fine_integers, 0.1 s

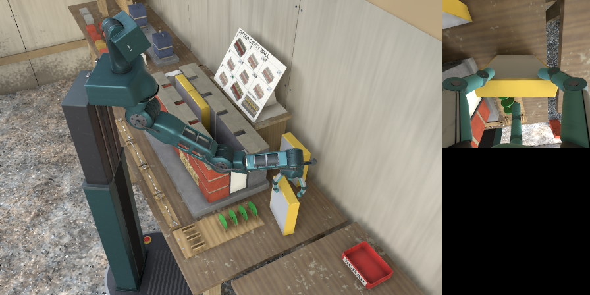R 637 11 981, 0 -1 -100, -16 -99 1, 88, tips 0 -52 153, 45 26 152, -45 26 153. Base. Camera 441 -1121 2245, -5 73 -68, 100 8 0
63712,1117,98142,31250,-2571,-37,8751,0,-5248,15255,4494,2595,15225,-4485,2590,15286,0,0,0

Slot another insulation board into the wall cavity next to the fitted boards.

63715,1216,97232,31247,-2566,-1,8806,0,-5270,15256,4506,2640,15227,-4528,2584,15288,-26,0,1
